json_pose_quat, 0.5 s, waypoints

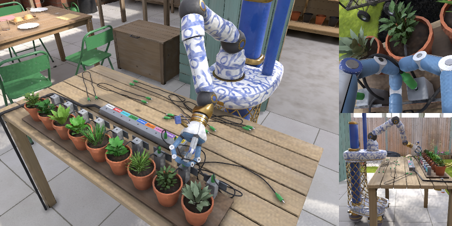R 672 146 125, 86 19 -47, -31 -54 -79, 2, tips 0 -2 132, 11 7 133, -10 6 132. Base. Camera 1145 458 736, -64 -49 -58, -60 80 -1
{"arm": {"position": [0.672, 0.146, 0.125], "rotation": [0.315, -0.776, 0.363, -0.409], "gripper": 0.002, "thumb": [0.000, -0.002, 0.132], "index": [0.011, 0.007, 0.133], "middle": [-0.010, 0.006, 0.132]}, "base": [0.000, 0.000, 0.000]}

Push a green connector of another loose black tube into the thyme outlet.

{"arm": {"position": [0.672, 0.146, 0.123], "rotation": [0.314, -0.776, 0.364, -0.408], "gripper": 0.000, "thumb": [0.000, 0.001, 0.130], "index": [0.007, 0.004, 0.130], "middle": [-0.007, 0.004, 0.130]}}
